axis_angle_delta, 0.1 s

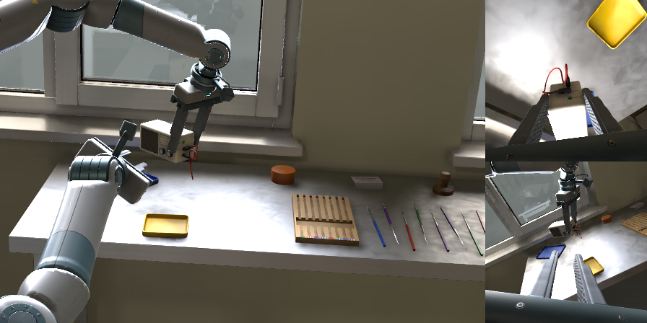R 533 319 233, 9 96 -25, 83 -21 -51, 28. L 600 685 150, -26 22 -94, -65 -76 0, 60. Camera 747 -1119 786, 0 94 -35, 100 2 6

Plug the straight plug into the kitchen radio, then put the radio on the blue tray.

right position: 0.0 0.0 0.0
left position: -0.5 0.3 -0.4; rotation: 0.76 0.65 0.07 0.3; gripper: 5.0
